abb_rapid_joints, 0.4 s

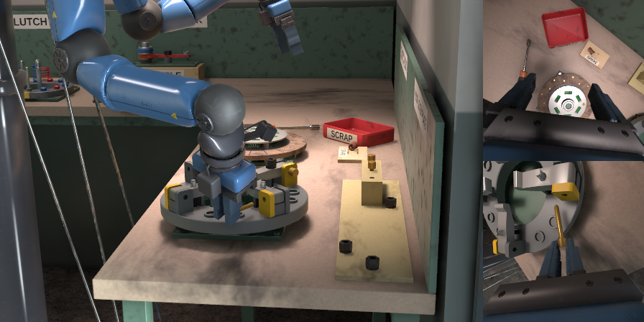R joints 47 -4 92 22 -105 92, 315 -351 74, 6 46 -89, 69 -66 -30, 14. L joints 17 10 108 6 -100 172, 534 333 245, 33 -1 -95, 13 -99 5, 94. Torso joints 845. Base. Camera 228 -1557 511, 9 96 -28, 99 -10 -2
T_ROB_R: MoveAbsJ [47.0,-4.4,91.6,21.6,-104.7,92.5], vmax, fine, tool0;
T_ROB_R: g_MoveTo 14.1;
T_ROB_L: MoveAbsJ [17.5,10.4,107.6,6.3,-99.9,172.4], vmax, fine, tool0;
T_ROB_L: g_MoveTo 94.0;
Set_torso [845.0];
Set_base [0.0,0.0,0.0];

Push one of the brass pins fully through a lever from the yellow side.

T_ROB_R: MoveAbsJ [52.1,-7.3,94.5,27.1,-102.8,102.3], vmax, fine, tool0;
T_ROB_R: g_MoveTo 0.5;
Set_base [-0.1,0.0,0.0];
